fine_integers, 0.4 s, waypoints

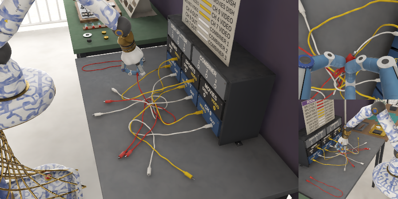R 587 -24 949, 28 15 -95, 92 -33 22, 3, tips 0 -14 133, 3 1 126, -8 9 133. Base. Camera 318 -1071 1628, 23 76 -60, 96 -29 -1
58655,-2431,94936,24780,17998,4915,322,0,-1358,13345,280,136,12599,-782,928,13292,0,0,0

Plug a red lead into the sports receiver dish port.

62158,-5016,97677,25362,10362,6983,0,0,-515,12799,279,173,12886,-174,-194,12538,8,3,1
